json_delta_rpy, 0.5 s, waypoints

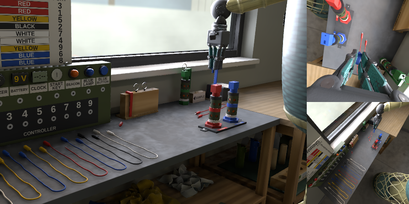R 618 -582 226, 1 1 -100, 98 -20 1, 13. Base. Camera 5 784 423, 54 -80 -24, -82 -57 5

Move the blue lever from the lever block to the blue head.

{"arm": {"position": {"x": -10.1, "y": -8.2, "z": -1.0}, "rotation": {"roll": -0.1, "pitch": 0.4, "yaw": -0.2}, "grip": 0.00}, "base": {"forward": 0.2, "left": 0.1, "turn_left": 0.0}}
